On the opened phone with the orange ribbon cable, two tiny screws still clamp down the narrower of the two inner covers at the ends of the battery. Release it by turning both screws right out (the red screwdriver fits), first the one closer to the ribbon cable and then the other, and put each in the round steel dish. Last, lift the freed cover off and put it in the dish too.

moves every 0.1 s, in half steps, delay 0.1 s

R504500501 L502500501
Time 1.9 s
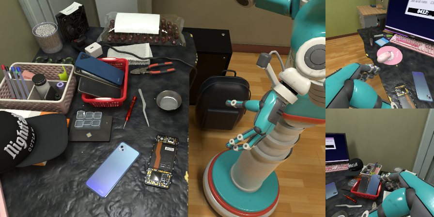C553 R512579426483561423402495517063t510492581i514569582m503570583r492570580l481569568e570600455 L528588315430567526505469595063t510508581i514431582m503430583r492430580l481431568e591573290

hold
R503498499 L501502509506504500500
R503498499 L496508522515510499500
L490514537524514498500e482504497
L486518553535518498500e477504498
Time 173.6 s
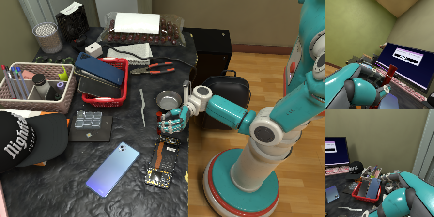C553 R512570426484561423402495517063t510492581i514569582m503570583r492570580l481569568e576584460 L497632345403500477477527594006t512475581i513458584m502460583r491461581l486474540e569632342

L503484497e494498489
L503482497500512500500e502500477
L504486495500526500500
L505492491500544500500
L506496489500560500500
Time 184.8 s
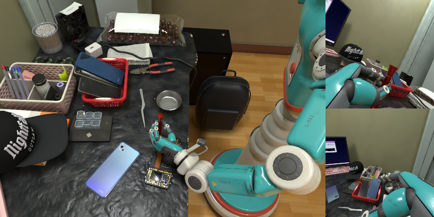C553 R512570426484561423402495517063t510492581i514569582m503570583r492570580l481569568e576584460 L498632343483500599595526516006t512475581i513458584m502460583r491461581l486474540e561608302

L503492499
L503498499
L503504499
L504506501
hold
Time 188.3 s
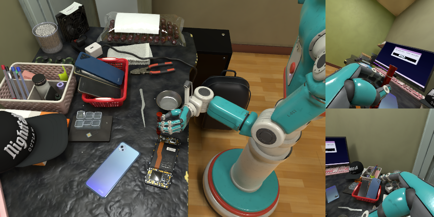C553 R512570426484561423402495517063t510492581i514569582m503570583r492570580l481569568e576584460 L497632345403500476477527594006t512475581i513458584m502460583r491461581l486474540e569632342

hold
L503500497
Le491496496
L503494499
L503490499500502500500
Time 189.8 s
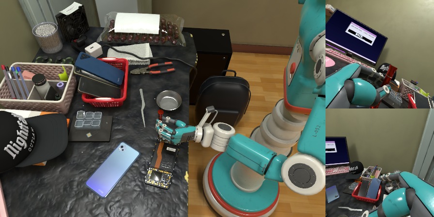C553 R512570426484561423402495517063t510492581i514569582m503570583r492570580l481569568e576584460 L498630344436500577574527562006t512475581i513458584m502460583r491461581l486474540e574617303

L495502492500576500500
L494502493501570498500
L498502495501556498500
L501504498501542498500
L502506501500524500500
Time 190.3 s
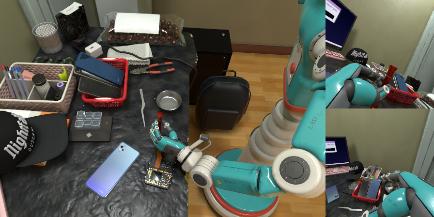C553 R512570426484561423402495517063t510492581i514569582m503570583r492570580l481569568e576584460 L497631343482501598595527518006t512475581i513458584m502460583r491461581l486474540e562607301

L503504503
L504504501
L504504501
hold
L503502503
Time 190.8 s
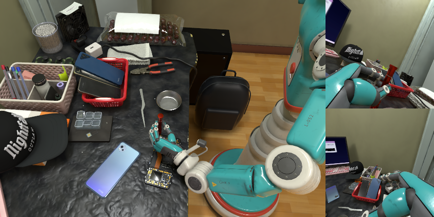C553 R512570426483561423402495517063t510492581i514569582m503570583r492570580l481569568e576584460 L498632343483500599595527516006t513475581i513458584m502460583r492461581l486474540e561608302

hold
hold
L504498501501486498500
L506496502501472498500
L507496503498466499500
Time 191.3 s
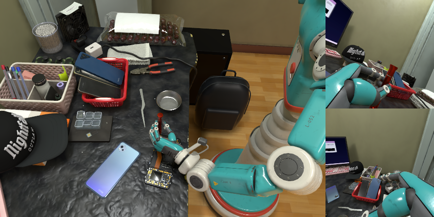C553 R512570426484561423402495517063t510492581i514569582m503570583r492570580l481569568e576584460 L498632343471500596592526528006t513475581i513458584m502460583r491461581l486474540e563608301

L507498503500466500500
L507498503500466500500
L505498504500466500500
L505498504500466500500
L505498504500466500500
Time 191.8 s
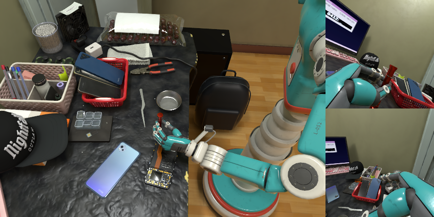C553 R512570426484561423402495517063t510492581i514569582m503570583r492570580l481569568e576584460 L498632344445501584581526553006t512475581i513458584m502460583r491461581l486474540e572614302

L505498504500466500500e521532523
L505498504500466500500
L505500504500466500500
L505498504499466502500
L504498506497466501500
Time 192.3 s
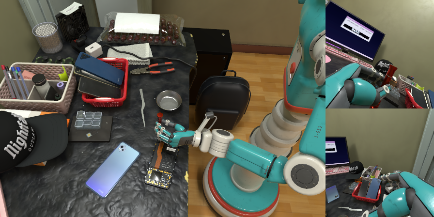C553 R512570426484561423402495517063t510492581i514569582m503570583r492570580l481569568e576584460 L498632344420500560558526577006t512475581i513458584m502460583r491461581l486474540e577623309

L502500505498466499500
L503498503500466500500
L503498503500466500500
L502498505500466500500
L502498505500466500500
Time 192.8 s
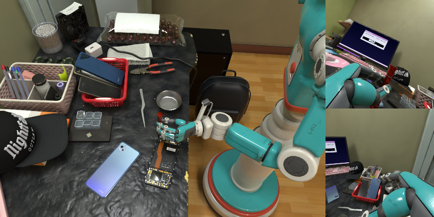C553 R512570426484561423402495517063t510492581i514569582m503570583r492570580l481569568e576584460 L498632345406501535534526590006t512475581i513458584m502460583r491461581l486474540e579630320

L502498505500466500500
L503498503500466500500
L501498503500466500500
L501498503502466501500e477506545
L500500504502468501500
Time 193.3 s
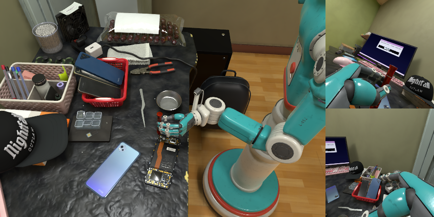C553 R512570426483561423402495517063t510492581i514569582m503570583r492570580l481569568e576584460 L497632345400501504504526596006t512475581i513458584m502460583r491461581l486474540e576633333

L500500504500468500500e465496536
L501500503500466500500e460490532
L500502500499468502500
L500502500500480500500e474492522
hold
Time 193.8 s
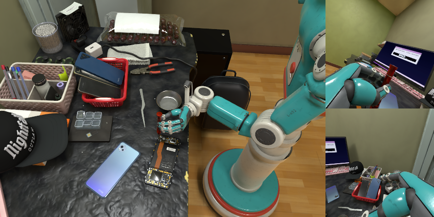C553 R512570427484561423402495517063t510492581i514569582m503570583r492570580l481569568e576584460 L497632346403501477478526594006t513475581i513458584m502460583r491461581l486474540e568632341

hold
hold
L501494496
L501486496500502500500
L502484494499514502500e503500475
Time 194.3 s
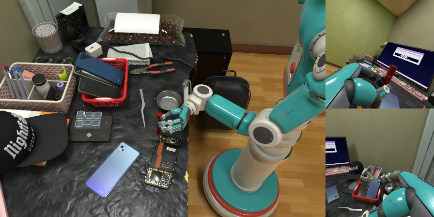C553 R512570426484561423402495517063t510492581i514569582m503570583r492570580l481569568e576584460 L497631345403501477478526594006t512475581i513458584m502460583r491461581l486474540e568632341

L505488493500528500500e511500455
L505492491500544500500e521498433
L506496489500560500500e526490416
L504498489500570500500e523474400
L502498488500576500500e512456395
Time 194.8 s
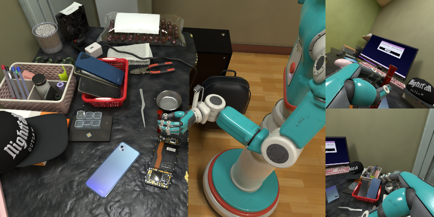C553 R512570426484561423402495517063t510492581i514569582m503570583r492570580l481569568e576584460 L498630345402501521520526594006t512475581i513458584m502460583r491461581l486474540e574629321

L500498489500580500500e501442402
L499498491501580503500e489434417
L497498490501580503500
L497502490500580500500
L495502492498576499500
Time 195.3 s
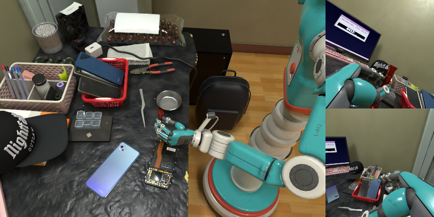C553 R512570426484561423402495517063t510492581i514569582m503570583r492570580l481569568e576584460 L498630344442500581578527556006t512475581i513458584m502460583r491461581l486474540e571612300

L494502493501570498500
L498504495501556498500
L501504498501542498500
L502504501501524498500
L503504503
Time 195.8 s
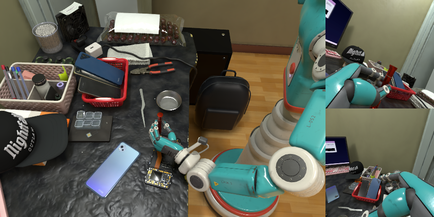C553 R512570426484561423402495517063t510492581i514569582m503570583r492570580l481569568e576584460 L497631343483501599595526516006t512475581i513458584m502460583r491461581l486474540e561607301

L503506503
L504504501
L504502501
hold
hold
L504498501499486502500
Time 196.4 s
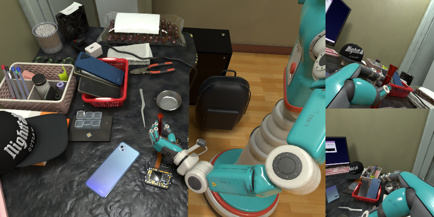C553 R512570426484561423402495517063t510492581i514569582m503570583r492570580l481569568e576584460 L498632343483501599595526516006t513475581i513458584m502460583r492461581l486474540e561608302

L506498502499472502500
L507498503500466500500
L507498503500466500500
L507498505500466500500
L505498504500466500500
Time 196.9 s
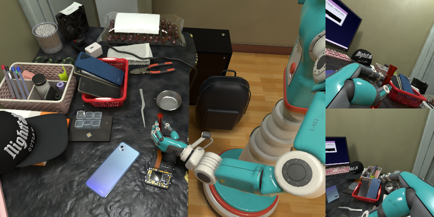C553 R512570426484561423402495517063t510492581i514569582m503570583r492570580l481569568e576584460 L498632343456501590587527542006t513475581i513458584m502460583r492461581l486474540e568611300

L505498504500466500500e524526511
L506498502500466500500
L505498504500466500500
L505498504500466500500
L505498504500466500500
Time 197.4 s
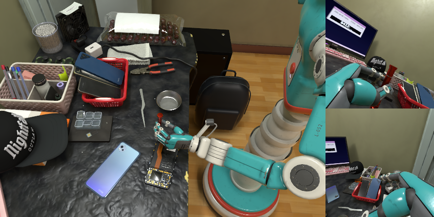C553 R512570426484561423402495517063t510492581i514569582m503570583r492570580l481569568e576584460 L498632344433501574572526565006t512475581i513458584m502460583r492461581l486474540e575619304

L505498504500466500500
L502498505500466500500
L502498505498466499500
L502498505498466499500
L503500503500466500500
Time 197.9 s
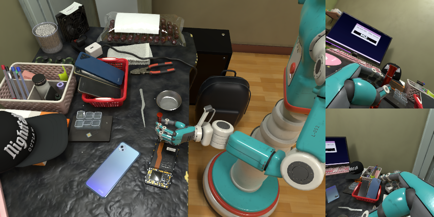C553 R512570426484561423402495517063t510492581i514569582m503570583r492570580l481569568e576584460 L498632344412501547545526585006t512475581i513458584m502460583r492461581l486474540e578627314

L505500504500466500500
L504498506500466500500
L502498505499466502500
L501498503499466502500
L501498503500466500500e480508546
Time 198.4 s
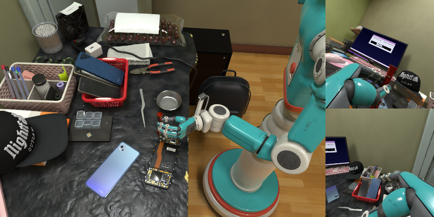C553 R512570426484561423402495517063t510492581i514569582m503570583r492570580l481569568e576584460 L498632345401501517516526595006t512475581i513458584m502460583r492461581l486474540e577632327

L500498504500466500500
L500498504500466500500
L501498503500466500500e472498545
L499500502500466500500e464494538
L499502502500470500500
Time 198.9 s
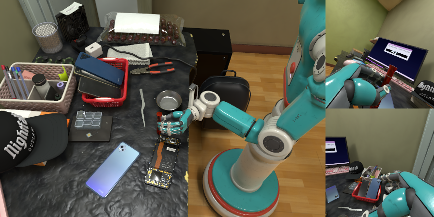C553 R512570426484561423402495517063t510492581i514569582m503570583r492570580l481569568e576584460 L497632345401501488489527596006t512475581i513458584m502460583r492461581l486474540e571632338

L502502501502480501500
hold
L501500496500500500500
hold
hold
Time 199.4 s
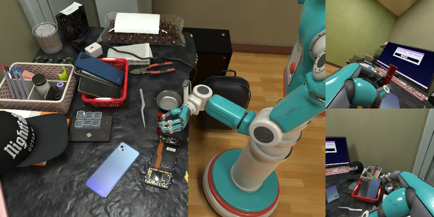C553 R512570426484561423402495517063t510492581i514569582m503570583r492570580l481569568e576584460 L497632345403501476478526594006t512475581i513458584m502460583r491461581l486474540e569632342

L501494496
L502488494500502500500e494496489
L504486495500512500500e501498475
L506488496500526500500e513502460
L505492493502544501500e523500438
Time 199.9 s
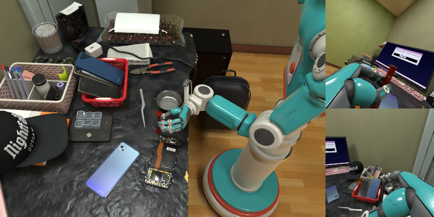C553 R512570426484561423402495517063t510492581i514569582m503570583r492570580l481569568e576584460 L497630345402501482483527595006t512475581i513458584m502460583r491461581l486474540e570632336

L504496491502560501500
L504496489500572500500
L502498488500578500500
L500498489500580500500
L499498491499580502500
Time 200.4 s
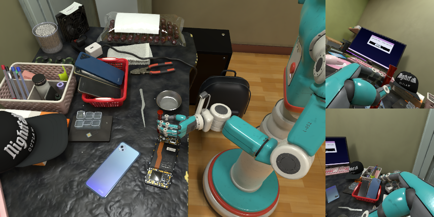C553 R512570426484561423402495517063t510492581i514569582m503570583r492570580l481569568e576584460 L498629344413501549547526584006t512475581i513458584m502460583r491461581l486474540e576624311

L497500490499580502500e472430432
L497502492500578500500e459430450
L495502492501574498500
L495502492501570498500
L496502494500558500500
